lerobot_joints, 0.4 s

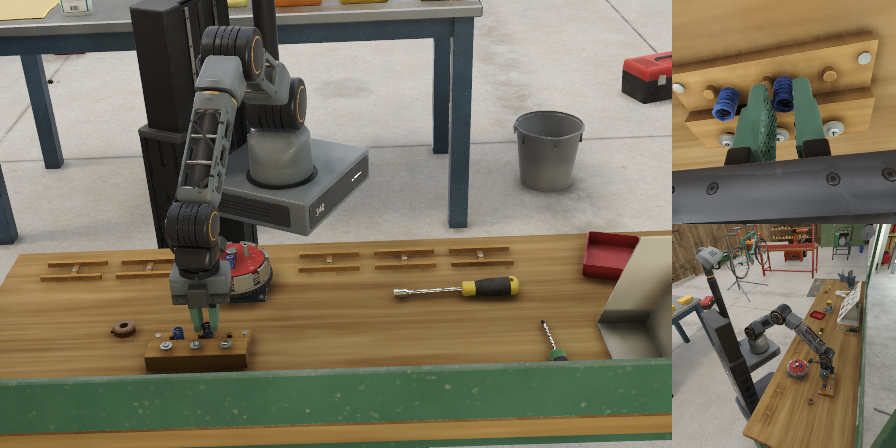R joints 73 46 85 0 49 -11, 211 -509 854, 0 -1 -100, 89 46 0, 17. Torso joints 474. Base. Camera 1025 -1490 1740, -43 76 -49, 88 47 -4
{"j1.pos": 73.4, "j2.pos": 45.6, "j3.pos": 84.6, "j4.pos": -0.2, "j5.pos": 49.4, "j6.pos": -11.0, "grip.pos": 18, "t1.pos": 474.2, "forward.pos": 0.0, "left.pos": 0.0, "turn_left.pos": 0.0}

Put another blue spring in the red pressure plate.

{"j1.pos": 73.3, "j2.pos": 35.4, "j3.pos": 91.0, "j4.pos": -0.1, "j5.pos": 53.1, "j6.pos": -10.9, "grip.pos": 0, "t1.pos": 474.2, "forward.pos": 0.0, "left.pos": 0.0, "turn_left.pos": 0.0}
